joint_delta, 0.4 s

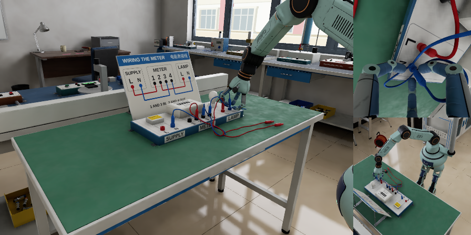R joints 30 49 76 25 36 -32, 580 -304 53, 30 3 -95, 92 -28 28, 29, tips 0 -22 133, 20 11 133, -19 11 133. Torso joints 272. Base. Camera 27 742 423, 61 -71 -35, -76 -65 2

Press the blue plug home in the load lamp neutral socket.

R486520437412566590499t500499500i499499500m500500500
